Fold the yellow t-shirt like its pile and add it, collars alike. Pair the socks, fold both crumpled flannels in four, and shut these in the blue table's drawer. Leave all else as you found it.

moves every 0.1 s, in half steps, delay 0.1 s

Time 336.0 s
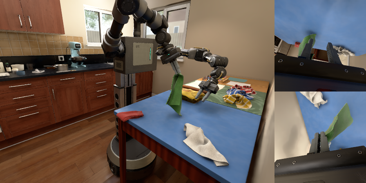C519 R559536430541585467434552553004e488451418 L605584448442577472550506414039e635515529

hold
hold
R499498502498496499500 L497498501498500503495
R501496503498492499500 L494496499496502507500
R501494503501488498500 L490492497494504510500
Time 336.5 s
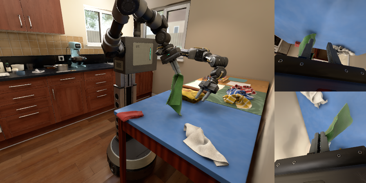C519 R559536430542585468432553551004e488451418 L604583448441575471550506413034e635516530

R502492504501486498500 L487488494492506514500
R501492503500484500500 L485488493491506515500
R501490505498484499500 L484488495491506515500
R501490505498484499500 L484488495492508516500
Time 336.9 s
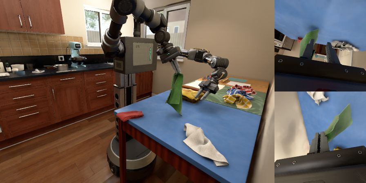C519 R559535431545585472428553545004e484452415 L601581447433567469546505411034e635518530

R501490505500484500500 L486488496492508516500
R500492504500484500500 L485488493491506515500
R500492504500484500500 L485488493491506515500
R501490505500482500500 L484488495491506515500
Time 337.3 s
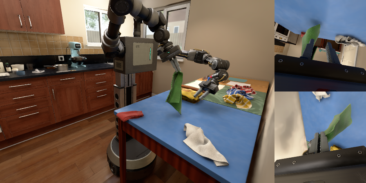C519 R559533432547585477423553537004e481453413 L599579446425558469541505409034e634520529

R501490505500482500500 L486488496492506516500
R501490505501482498500 L486488496492506516500
R500492504501484498500 L486488496491508515500
R500492504500484500500 L486488496491508515500
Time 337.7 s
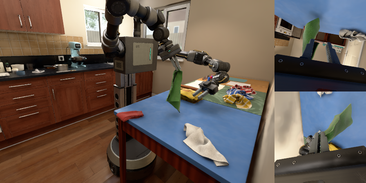C519 R560531433550585483420553528004e477455411 L596576445417548470536503407034e633522527

R501492505498484499500 L486488496491506515500
R501490505498482499500 L486488496492506516500
R500492507500484500500 L486488496491506515500
R500492504500486500500 L487488494492506514500
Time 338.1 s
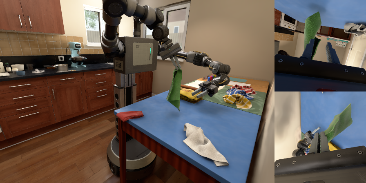C519 R560530434552585488417553519004e474456409 L593574444412537471531501405034e631524525

R500494504500488500500 L490490497493506512500
R500494504500490500500 L492492498497504510500
R501496503500492500500 L494494499496502507500
Re495496501
